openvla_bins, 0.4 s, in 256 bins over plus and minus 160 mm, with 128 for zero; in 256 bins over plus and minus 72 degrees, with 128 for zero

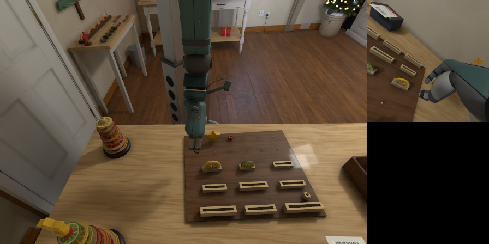R 43 69 550, 6 71 70, -20 69 -69, 12, tips 15 27 125, 15 66 125, 6 44 74. Base. Camera 564, -7 -70 -71

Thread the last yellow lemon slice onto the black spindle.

161 152 134 130 110 119 33 128 128 128 128 128 128 128 128 128 128 128 128
